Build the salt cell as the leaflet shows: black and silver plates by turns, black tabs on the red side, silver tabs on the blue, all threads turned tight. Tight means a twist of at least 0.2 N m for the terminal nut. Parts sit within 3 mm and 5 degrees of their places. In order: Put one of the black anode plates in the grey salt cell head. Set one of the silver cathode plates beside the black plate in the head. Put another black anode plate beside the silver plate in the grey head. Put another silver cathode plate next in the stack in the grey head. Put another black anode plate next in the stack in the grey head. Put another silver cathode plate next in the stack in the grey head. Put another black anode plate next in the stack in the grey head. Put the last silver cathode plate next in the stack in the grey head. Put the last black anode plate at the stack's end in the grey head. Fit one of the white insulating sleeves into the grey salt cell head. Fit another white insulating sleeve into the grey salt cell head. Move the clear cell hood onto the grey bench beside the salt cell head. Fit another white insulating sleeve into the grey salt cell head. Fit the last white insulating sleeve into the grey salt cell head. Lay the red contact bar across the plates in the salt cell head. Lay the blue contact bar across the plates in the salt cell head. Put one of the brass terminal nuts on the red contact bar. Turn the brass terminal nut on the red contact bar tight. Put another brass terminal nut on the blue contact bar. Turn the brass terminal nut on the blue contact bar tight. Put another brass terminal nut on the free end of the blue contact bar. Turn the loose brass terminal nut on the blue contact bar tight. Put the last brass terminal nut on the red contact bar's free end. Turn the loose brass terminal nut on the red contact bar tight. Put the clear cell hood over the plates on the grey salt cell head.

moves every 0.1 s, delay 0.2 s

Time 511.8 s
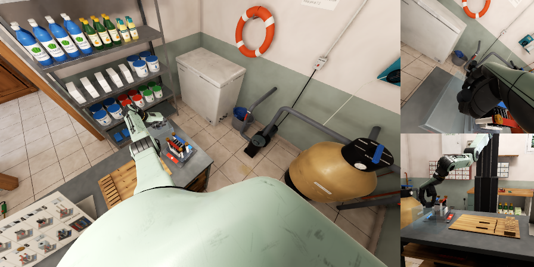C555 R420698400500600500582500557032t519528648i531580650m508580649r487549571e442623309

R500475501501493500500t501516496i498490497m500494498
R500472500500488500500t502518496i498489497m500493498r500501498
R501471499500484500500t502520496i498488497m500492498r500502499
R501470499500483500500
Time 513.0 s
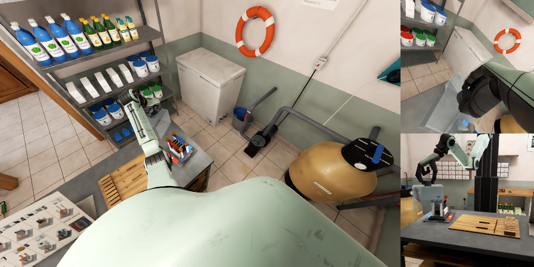C555 R420662400500600500529500596032t519529649i531579650m508580649r486552567e454639300

R514476488500482500500
R517480485500482500500
R520486482499482500500
R522492480499482501500
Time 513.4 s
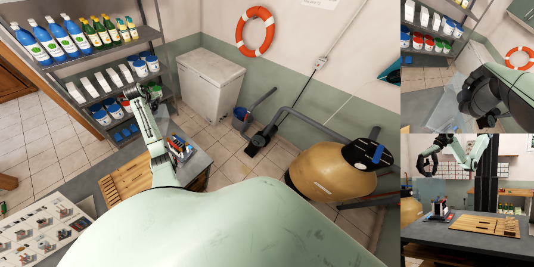C555 R426651395501600501501499600032t519529649i531579650m508580649r486552567e460642299

R523497480499482501500
R523501480499482500500
R523504480499483500500
R522505480499483500500
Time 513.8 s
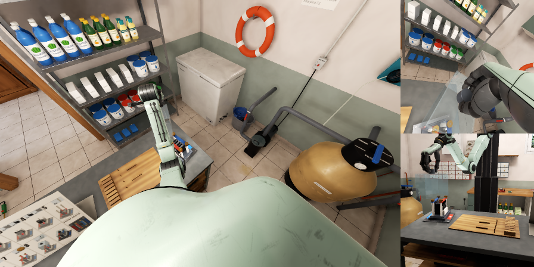C555 R435650386500600501473499596032t519529649i531579650m508580649r486552567e469648296

R522505479499482500500
R523505479499482500500
R523505480498482500500
R523505480498482500500
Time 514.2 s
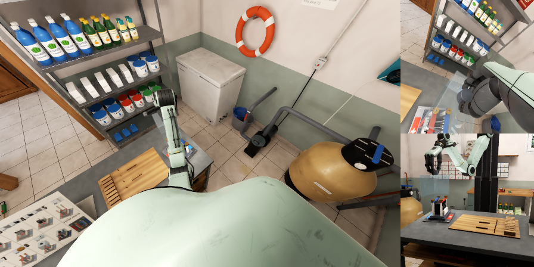C555 R445652377500600501448499585032t519529649i531579650m508580649r486552567e478653291

R522506480499482500500
R521506482499484500500
R513503489499490500500
hold
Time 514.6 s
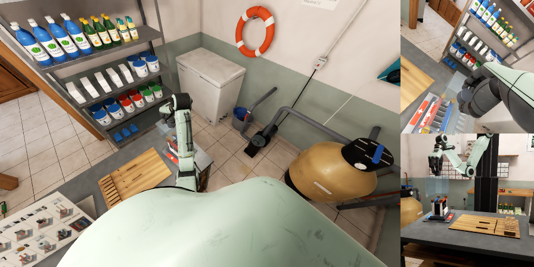C555 R454654370500600502429499570032t519529649i531579650m508580649r486552567e483655288

hold
R499499500
hold
Rt503520495m500493498
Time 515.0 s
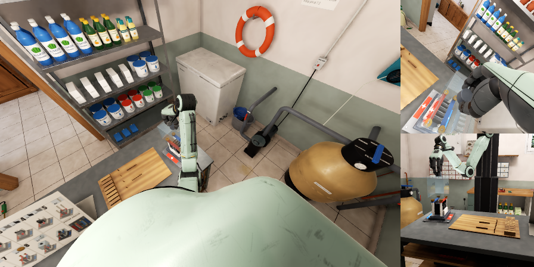C555 R456655368500600501425500566032t519529649i531579650m508580649r486552567e486655288

hold
R500499498
hold
hold
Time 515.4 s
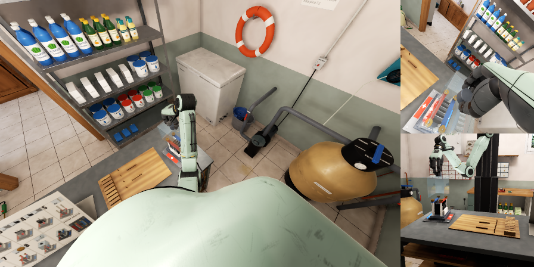C555 R456655368500600501425500566032t519529649i531579650m508580650r486552567e486655288

hold
R501505500499502500500
R500512500499503500500
R500515500500502500500
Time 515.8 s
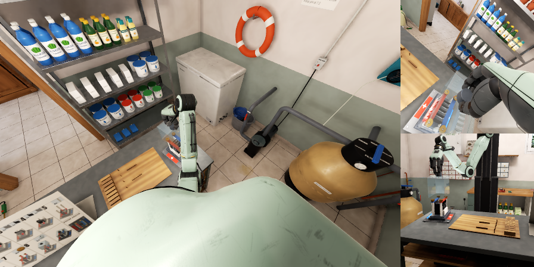C555 R456655368500600500425500566032t519529649i531579650m508580650r486552567e486656288

R500516500
R500521499
R500524499
R500528499
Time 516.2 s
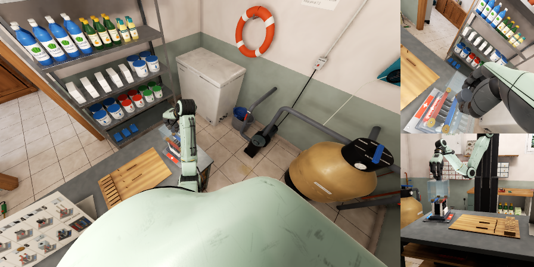C555 R456665368500600500427501568032t519529649i531579650m508580650r486552567e486658282

R500529500i497487496
R500529499
R500525500
R500522500
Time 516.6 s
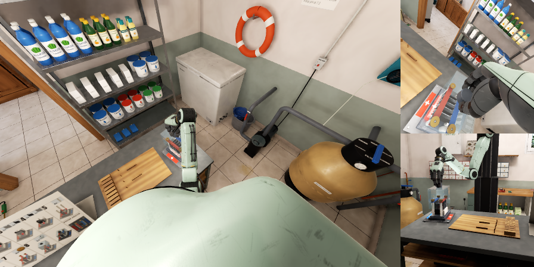C555 R456678368500600499427501568032t519529649i531579650m508580650r486552567e486662276

R501517499
R501514499
R500511500
R500509500
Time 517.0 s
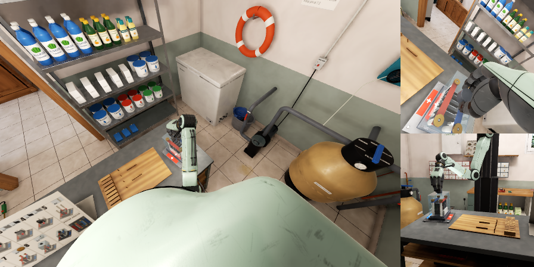C555 R456687368500600500427501568032t519529649i530579650m508580650r486552567e486663272

R500507499
R500504499
hold
hold
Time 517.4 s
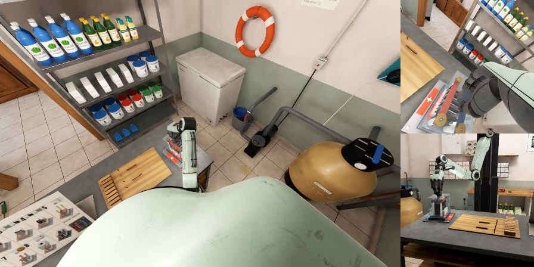C555 R456690368500600500427500568032t519529649i530579650m508580650r486552567e487664271

R500501500t501510498i499494498m500497499
Rt500499500i500499500m500499500
Ri500501500m500501500
Rm500501500
Rt500500499i500501500m500501500
Rt500499500i500501500m500501500
Rt500495500i500505500m500506500r500500501
Rt501492500i500511499m500511499r500498505
Rt501491500i500512499m500512500r500499506
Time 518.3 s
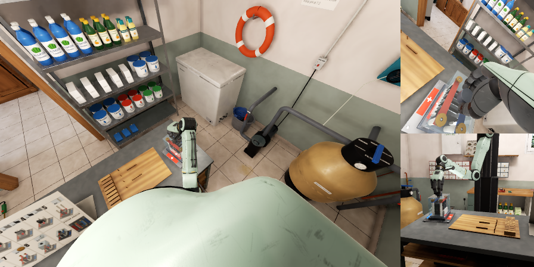C555 R456691368500600500427500568036t519526648i531582650m508582650r486552567e486663271

Rt500495500i500508500m500507500r500499506
Rt500499500r500499506
Rr500498505
R500495500r500498505
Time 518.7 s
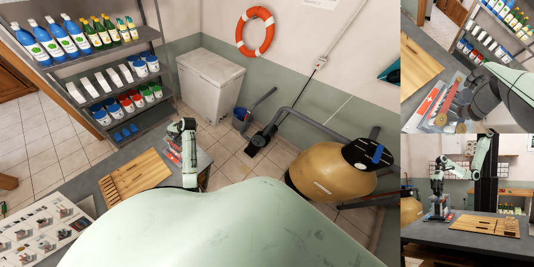C555 R456691368500600500427500568057t519518648i531594650m508594650r486551574e486663271

R500485500
R500477498
R501472497
R503473489
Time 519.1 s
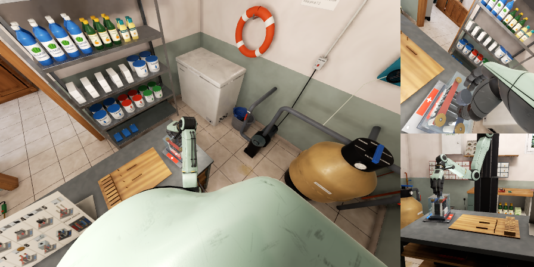C555 R456686368500600500427500568056t519518648i531594650m508594650r487548580e486663272

R507479477
R510486468
R511491465
R509495468
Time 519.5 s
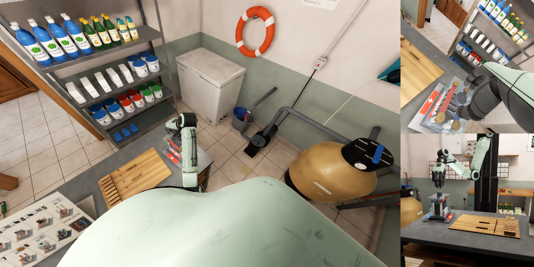C555 R458676360500600501427500568056t519518648i531594650m508594650r487548580e487664269

R508496473
R506498481499500500500
R502500491
R500500498
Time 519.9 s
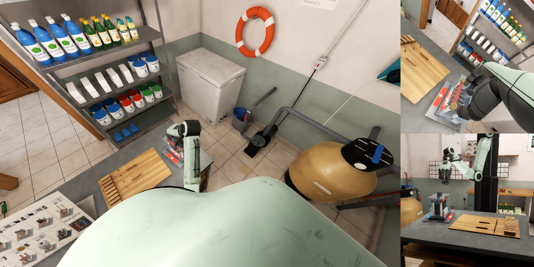C555 R463673348500600501427500568056t519518648i531594650m508594650r487548580e488667260

hold
hold
hold
hold
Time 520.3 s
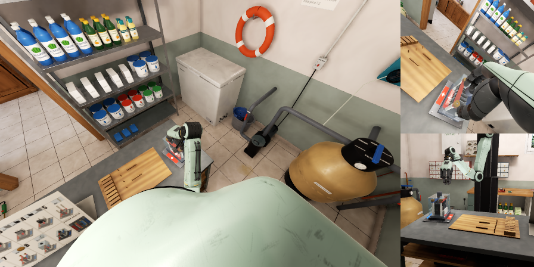C555 R463673346500600500427500568056t519518648i531594650m508594650r487548580e488667260

R500500501
hold
hold
hold
hold
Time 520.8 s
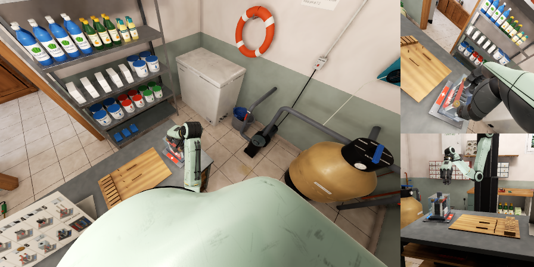C555 R463673346500600500427500568056t519518648i531594650m508594650r487548580e488667260

hold
hold
hold
hold
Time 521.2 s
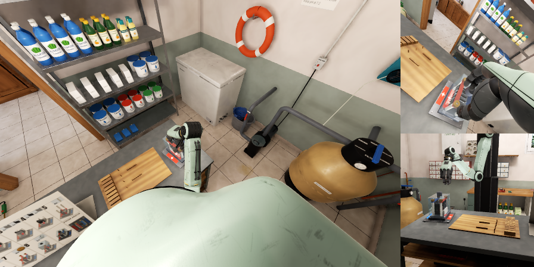C555 R463673346500600500427500568056t519518648i531594650m508594650r487548580e488667260

hold
hold
hold
hold
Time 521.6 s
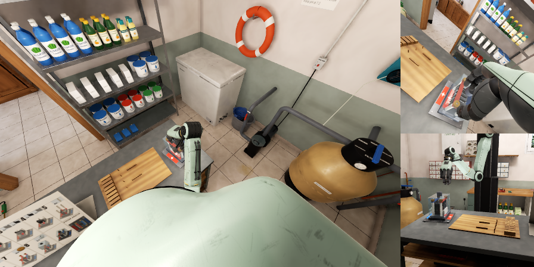C555 R463673346500600500427500568056t519518648i531594650m508594650r487548580e488667260

done
